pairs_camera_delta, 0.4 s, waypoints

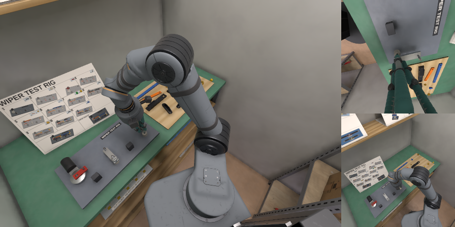R -143 71 749, 11 50 86, -98 -9 17, 19. Camera 732, 0 -61 -79

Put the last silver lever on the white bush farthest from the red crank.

position x=-1 y=+12 z=+15 rotation rx=+0.1 ry=-0.1 rz=+0.1 grip=-19
